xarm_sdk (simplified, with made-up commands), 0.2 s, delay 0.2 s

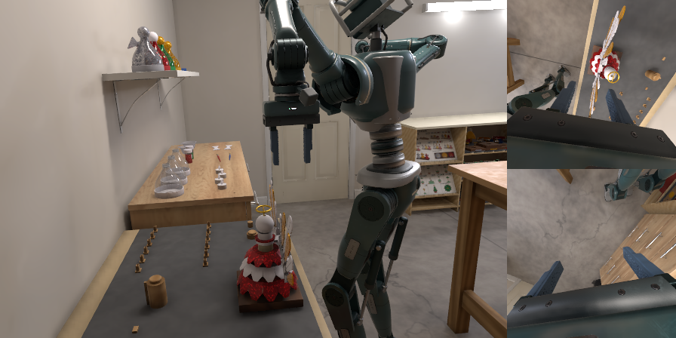R 248 -397 1186, 0 0 -100, 0 100 0, 110. L -38 622 1129, 0 0 -100, 71 70 0, 56. Base. Camera -447 1228 1306, 63 -73 -26, -77 -64 -5
right.set_servo_cartesian([248.3, -397.2, 1186.1, -180.0, 0.1, 179.9])
right.set_gripper_position(850)
left.set_servo_cartesian([-37.9, 621.6, 1128.7, 179.9, 0.0, 134.6])
left.set_gripper_position(433)
base.move(0.0, 0.0, 0.0)

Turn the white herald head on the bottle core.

finish()
